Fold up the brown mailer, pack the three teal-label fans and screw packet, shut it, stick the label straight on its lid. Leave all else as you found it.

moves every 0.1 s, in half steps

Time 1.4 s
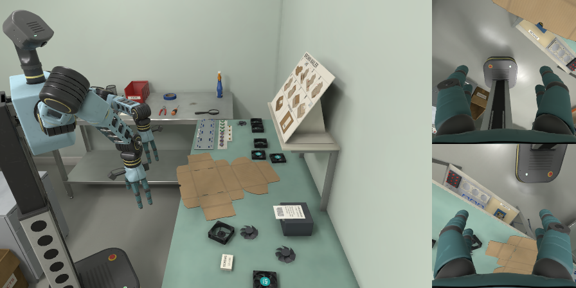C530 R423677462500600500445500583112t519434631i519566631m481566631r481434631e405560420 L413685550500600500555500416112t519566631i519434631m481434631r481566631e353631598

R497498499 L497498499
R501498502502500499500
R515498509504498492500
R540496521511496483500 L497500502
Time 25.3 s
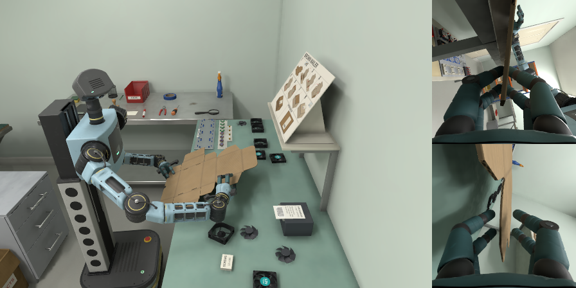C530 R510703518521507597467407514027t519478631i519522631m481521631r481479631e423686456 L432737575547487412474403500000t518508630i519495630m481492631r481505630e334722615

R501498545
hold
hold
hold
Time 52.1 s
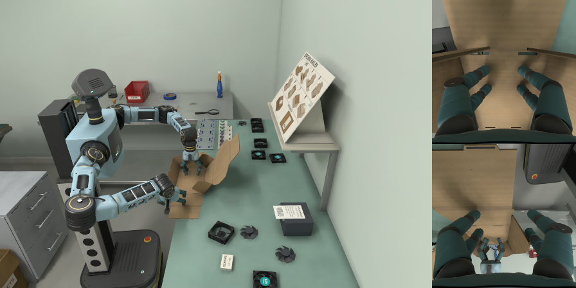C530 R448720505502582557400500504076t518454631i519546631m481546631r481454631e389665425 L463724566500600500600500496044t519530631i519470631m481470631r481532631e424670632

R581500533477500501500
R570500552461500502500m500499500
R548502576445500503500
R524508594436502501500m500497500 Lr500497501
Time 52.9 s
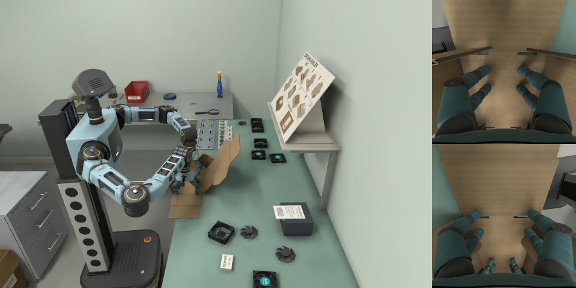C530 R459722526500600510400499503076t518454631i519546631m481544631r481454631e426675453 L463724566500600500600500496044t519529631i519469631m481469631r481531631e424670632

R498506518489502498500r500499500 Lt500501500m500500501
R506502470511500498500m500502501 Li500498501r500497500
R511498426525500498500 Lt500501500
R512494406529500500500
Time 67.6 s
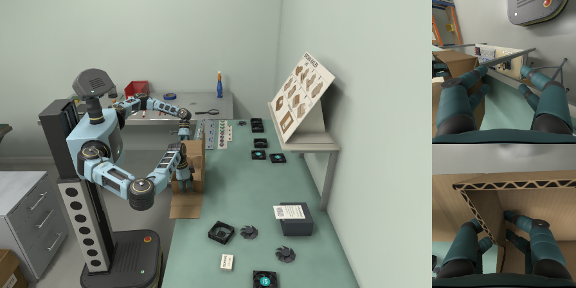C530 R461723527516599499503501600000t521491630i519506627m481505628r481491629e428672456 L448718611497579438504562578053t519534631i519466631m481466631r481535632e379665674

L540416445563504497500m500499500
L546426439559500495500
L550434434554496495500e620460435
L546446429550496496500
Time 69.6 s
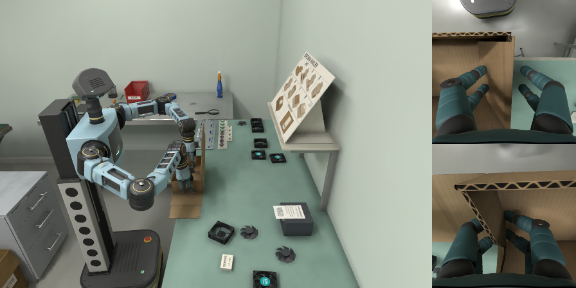C530 R461723527516599499503501600000t521491630i519506627m481505628r481491629e428672456 L460717577500600499504501600054t519534631i519465631m481465631r481535632e420660643

L500508507
Li500501500m500502499
hold
Li500502500
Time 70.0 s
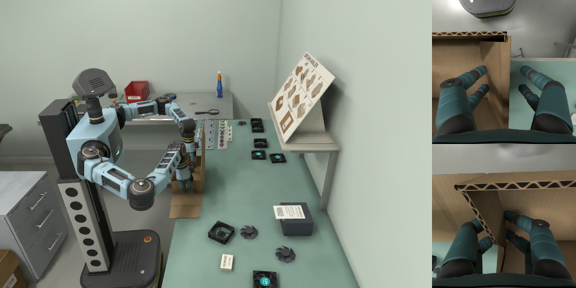C530 R461723527516599499503501600000t521491630i519506627m481505628r481491629e428672456 L460718578500600499504500600054t519534631i519465631m481465631r481535632e420660643

Lm500502500
L498500504t500495499i500500501m500501500r500495499
L494500506502498499500t500495500i500500501m500500501
L493500507502496499500t500495500i500500501r500495500
Lt500495500i500500499r500495500
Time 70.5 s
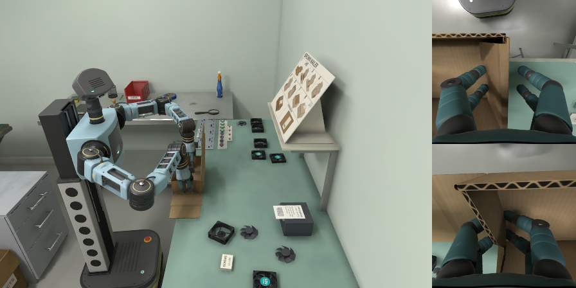C530 R461723527516599499503501600000t521491630i519506627m481505628r481491629e428672456 L460718578500600500503500600050t519529631i519463632m481464631r481531631e420660644

Lt500495500i500500499m500500499r500495500
Lt500495500m500500499r500495500
Lt500495500r500495500
Lt500495500r500495500
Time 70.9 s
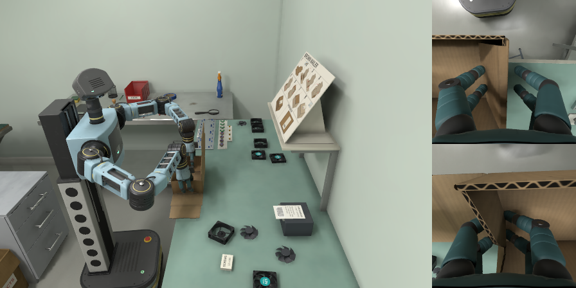C530 R461723527516599499503501600000t521491630i519506627m481505628r481491629e428672456 L459718578501600500502500600046t519523631i519462631m481462631r481525631e420660644

Lt500495500i500501500m500501500r500495500
Lt500495500r500495500
Lt500495500r500495500
Lt500495500r500495500
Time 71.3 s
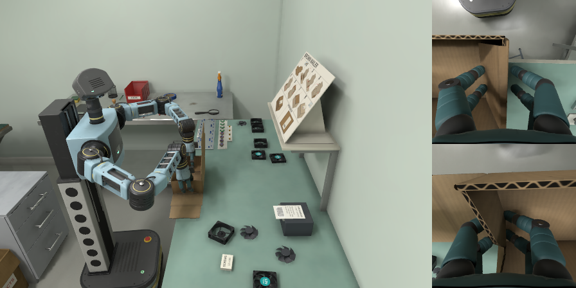C530 R461723527516599499503501600000t521491630i519506627m481505628r481491629e428672456 L459718578501600500502500600040t519517631i519462631m481462631r481519631e420660644

Lt500495500r500495500
Lt500495500r500495500
Lt500495500r500495500
Lt500495500r500495500
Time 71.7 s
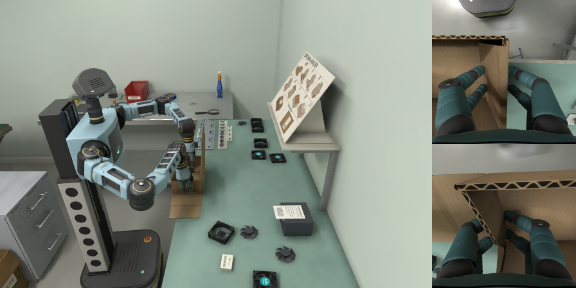C530 R461723527516599499503501600000t521491630i519506627m481505628r481491629e428672456 L459718578501600500502500600034t519511631i519462631m481462631r481514631e420660644

Lt500499500r500495500
Lt500501500r500495500
Lt500499499i500501500m500501500r500499499
Lt500488495i500518498m500518498r500485493
Lt500478489i500535491m500535491r500471482
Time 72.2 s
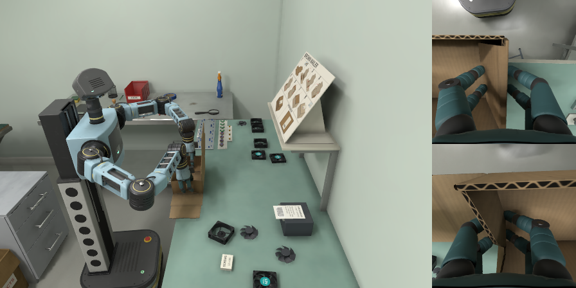C530 R461723527516599499503501600000t521491630i519506627m481505628r481491629e428672456 L459718579500600500502500600030t519510631i519464631m481464631r481510631e420660644

Lt500471481i500548480m500547480r500460468
Li500538482m500538482
Li500533485m500533485
Lt500480486i500527486m500527486r500470474
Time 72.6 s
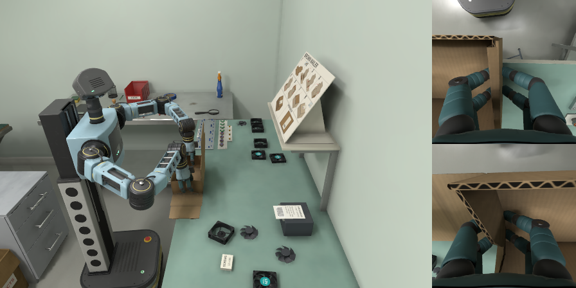C530 R461723527516599498503501600000t522491630i519506627m481505628r481491629e428672456 L459718580500600501502499600003t519501627i519483628m481483627r481502627e419660644

Lt500480487r500470475
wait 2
L501504490t500483489i500521490m500521490r500474480
L499508491t500486492i500517493m500517493r500477484
L499514491t500488493i500514495m500514495r500480486
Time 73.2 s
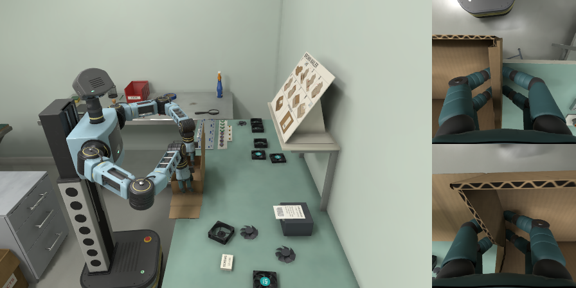C530 R461723527516599498503501600000t522491630i519506627m481505628r481491629e428672456 L459719580500600501502499600004t519502627i519483628m481482628r481502627e419661644

L499516491t500489494i500512496m500512496r500481488
L498518489i500510497m500510497r500483489
L499520491t500490495i500509497m500509497r500484490
Lt500491495i500508497m500508497
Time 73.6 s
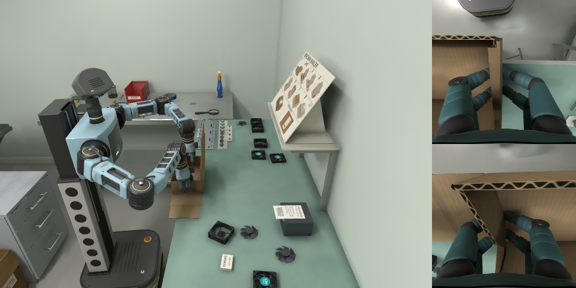C530 R461723527516599498503501600000t521491630i519506627m481505628r481491629e428672456 L459719580501600500502500600004t519502627i519482628m481482628r481502627e419661644

Lt500491496i500508498m500508498r500485492
Lt500492496i500508498m500508498r500486492
Li500507498
Lm500507498
hold
Rt500506498i500492496m500493497r500508496 L499518491r500487493
Rt499500500i500501500m500501500r500501500 L499518496
Rt500498500i500502500m500502500r500498500 L499518498
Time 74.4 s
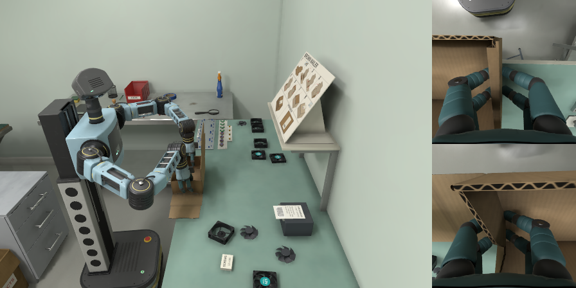C530 R461723527516599498503501600000t521490630i519506627m481506628r481490629e428672456 L460719580501600500502500600004t519502627i519481628m481481628r481502627e419661645

R498514501502500499500t500496500i500504500m500504500r500496500
R500508500t500487501i500512501m500512501r500489500
R499504498501500502500t499472501i500528502m500525502r500474501
R499492496503500505500t499468502i500523503m500523503r500478502 L499516496501500502500
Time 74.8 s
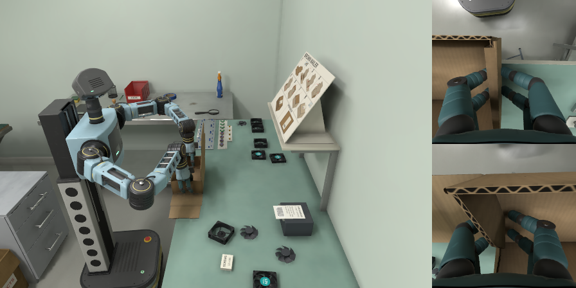C530 R460723528516599499503501600019t520483629i519517629m481517629r481479630e428672456 L460720580501600500502500600004t519500626i519480628m481480628r481500626e419661645

R500478488502498511500t498470500i500521502r500486501
R502458484503498515500i500512501r500496501
R501438480502498521500t499502500i500503500
R501424476500500522500t500510501i500499500m500502500
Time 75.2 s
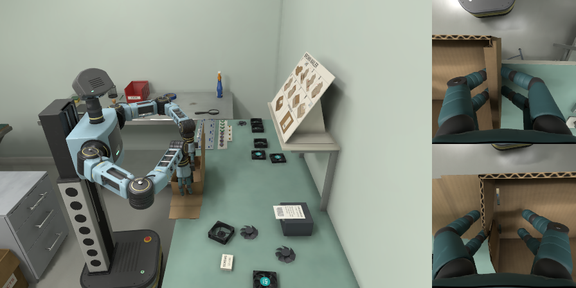C530 R460718526508600500502500600066t519455630i519537631m481533631r481466631e428670455 L460720580500600499502501600004t519500626i519480628m481480628r481500626e419661645

R501412473499500517500
R494412461507494510500t500506501
R480418441519484504500
R462438417533476500500i500499500
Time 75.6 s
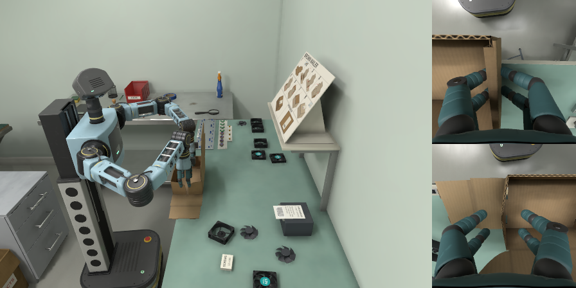C530 R459704520501600504499497600054t519465631i519535631m481534631r481466631e426665451 L460720580500600499502501600004t519500626i519480628m481480628r481500626e419661645

R440462398545470499500
R422488386553472501500
R409510383559478499500
R409532390566494502500
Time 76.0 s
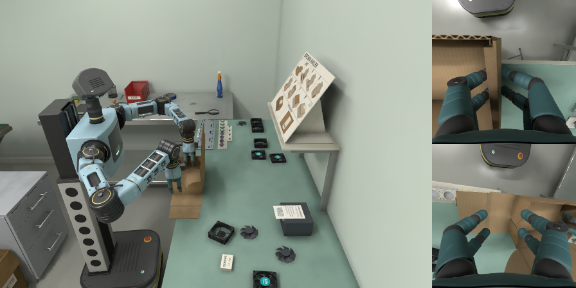C530 R448700504499595531484469594053t519466631i519535631m481534631r481466631e401663429 L460720580500600499502501600004t519500626i519480628m481480628r481500626e419661645

R416556405572510508500e275434442
R429574418576528510500e309436480 Le503498493
R442582426579542508500e345450501
R450582432576554503500e373466512
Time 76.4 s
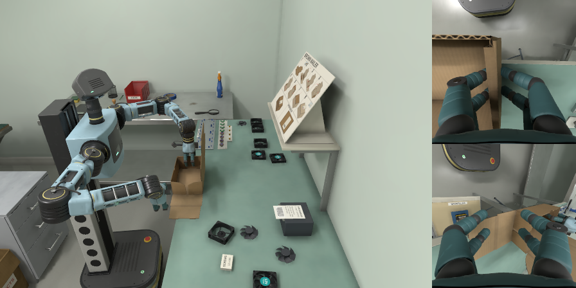C530 R435709491500574567494433574053t519466631i519535631m481534631r481466631e368653423 L460720580500600500502500600004t519500626i519480628m481480628r481500626e419661645

R457580438571562499500
R466592453562554495500
R482616473553534494500
R498630489542516491500
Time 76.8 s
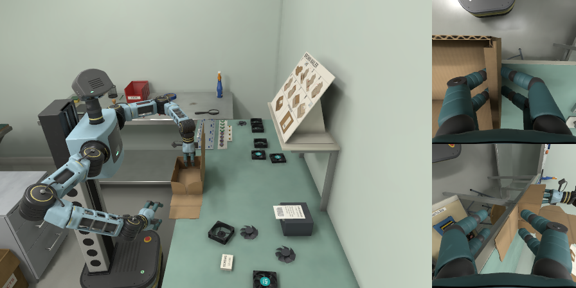C530 R430723483524543587511410542053t519466631i519535631m481534631r481466631e358654424 L460720580501600500502500600004t519500626i519480628m481480628r481500626e419660645

R506630498532506491500
R514612500522502493500
R520592501513502494500
R533568502
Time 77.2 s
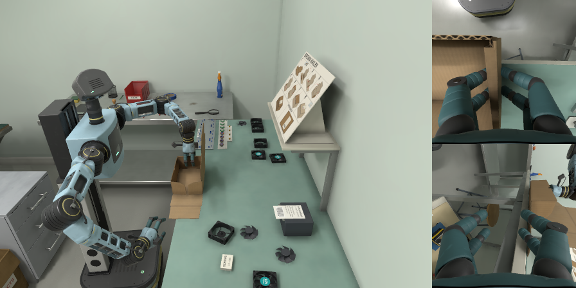C530 R432742483527527592507404526053t519466631i519535631m481534631r481466631e376664423 L460720580501600500502500600004t519500626i519480628m481480628r481500626e419660645

R544544505502500499500
R549516506498500501500
R546486508492500503500
R534458511484496505500
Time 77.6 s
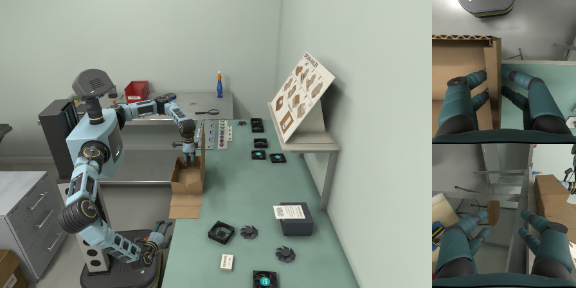C530 R439746484527527593507404526053t519466631i519535631m481534631r481466631e385667424 L460720580500600500502500600004t519500626i519480628m481480628r481500626e419660645

R519434514472490509500
R510416515458480509500
R510406515444474510500
R514402517434468510500
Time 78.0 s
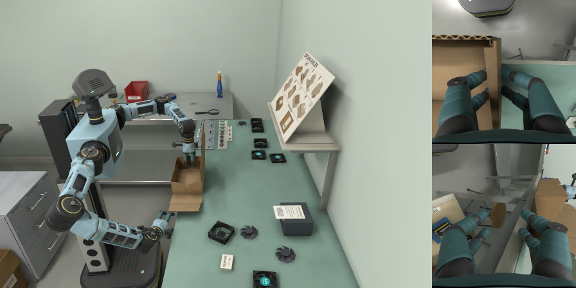C530 R441734487517545588508411545053t519466631i519535631m481534631r481466631e375662422 L460720580500600500502500600004t519500626i519480628m481480628r481500626e419660645

R518400520429468508500
R521400525428472507500
R523402531428480504500
R531408540432488502500
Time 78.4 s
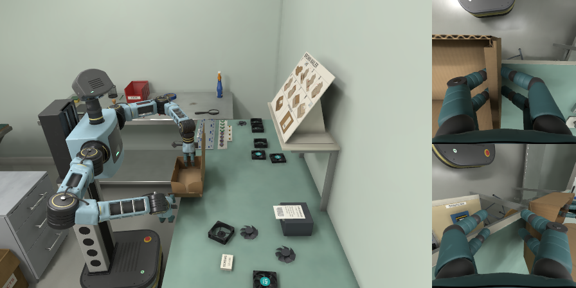C530 R444719490501576565501435576053t519466631i519535631m481534631r481466631e376660422 L460720580500600500502500600004t519500626i519480628m481480628r481500626e419660645

R539416548436494501500m500501500
R546424556441500501500
R551432562443502501500
R550442568448504501500
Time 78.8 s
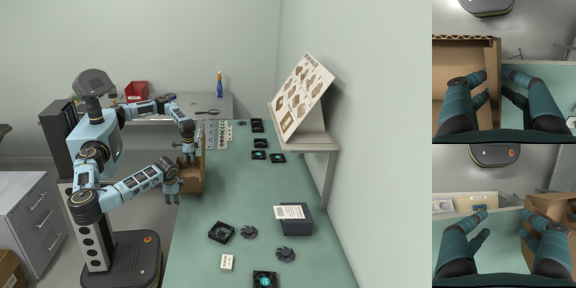C530 R450706498500594535500465594052t519466631i519535631m481534631r481466631e395659427 L460720580500600500502500600004t519500626i519480628m481480628r481500626e419660645

R546454573452506500500
R535466578461504499500
R525478582470504498500
R516488586480502499500
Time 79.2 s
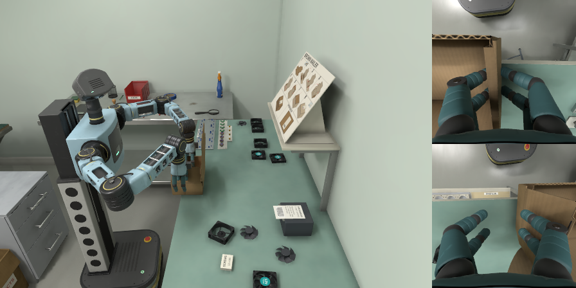C530 R457700510500599511502489599052t519466631i519534631m481534631r481466631e416656440 L460720580500600500502500600004t519500626i519480628m481480628r481500626e419660645

R508498585i500500501
R503512582
R502526573
R501544557500500500500i500505501
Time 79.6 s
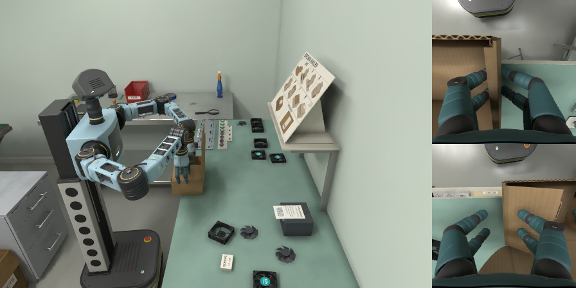C530 R458700523501600506503494600048t519466631i519530631m481532631r481466631e426655451 L460720580500600500502500600004t519500626i519480628m481480628r481500626e419660645

R501560535498500501500i500506501m500504501
R500564514496500501500
R500562500493500500500i500506500m500501500
R500554488490500499500m500499500
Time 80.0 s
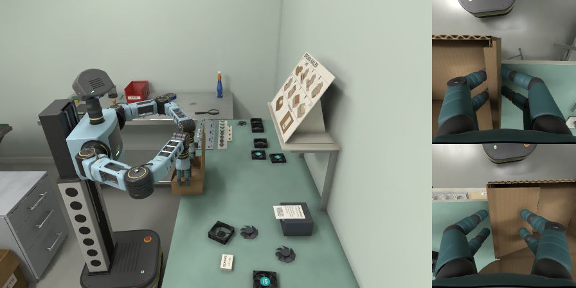C530 R458710527500600504503496600053t519466631i519535632m481535631r481466631e429658455 L460720580500600500502500600004t519500626i519480628m481480628r481500626e419660645

R500546481
R500538478493500500500i500501500
R500530478i500498500
R499520484i500497500
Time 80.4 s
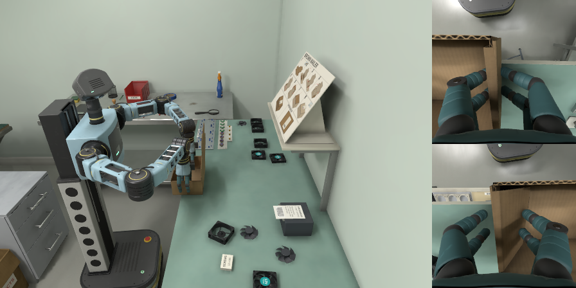C530 R458716525500600500503500600055t519466631i519537631m481535631r481466631e429660454 L460720580500600499502501600004t519500626i519480628m481480628r481500626e419660645

hold
Rm500499500
hold
R501502497
Ri500498500
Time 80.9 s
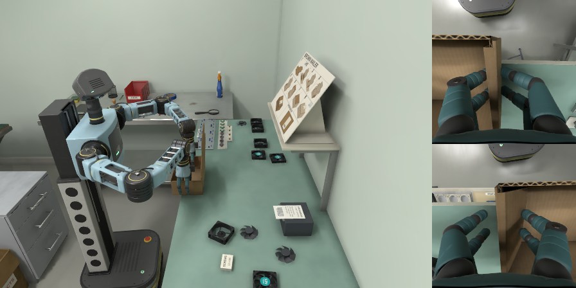C530 R458717524500600500503500600053t519466631i519535631m481535631r481466631e428661453 L460720580500600499502501600004t519500626i519480628m481480628r481500626e419660645

Rt500505500i500499500m500499500r500505500
Ri500500499m500500499
Rt500505500m500500499r500505500
Rt500505500m500499500r500506500
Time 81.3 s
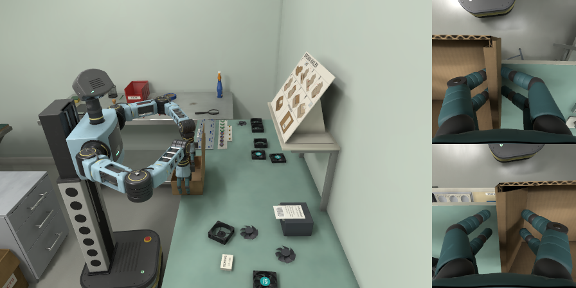C530 R458717524500600500503500600049t519471631i519536631m481536631r481471632e428661453 L460720580500600499502501600004t519500626i519480628m481480628r481500626e419660645

Rt500505500m500500501r500506499
Rt500505500i500500501r500506500
Rt500505500r500506500
Rt500505500r500505500
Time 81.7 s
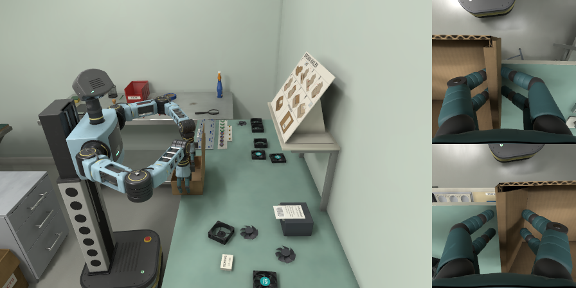C530 R458717524500600500503500600043t519477631i519537631m481537631r481478631e428661453 L460720580500600499502501600004t519500626i519480628m481480628r481500626e419660645

Rt500505500m500500499r500506500
Rt500505500r500506500
Rt500505500r500505500
Rt500505500r500506500
